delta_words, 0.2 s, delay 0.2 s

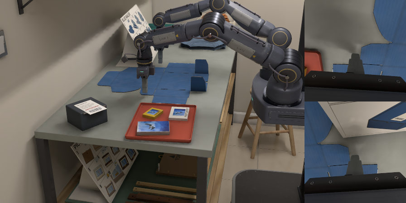R 29 677 2080, 0 100 0, 18 0 98, 0. L -47 677 1668, 0 100 0, 18 0 98, 0. Base. Camera 1540, -1 40 92, 100 2 0

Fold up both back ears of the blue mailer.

R left 3 down 24 near 4 ccw 1 open 1 L right 3 down 23 away 7 tipaway 0 B500500500
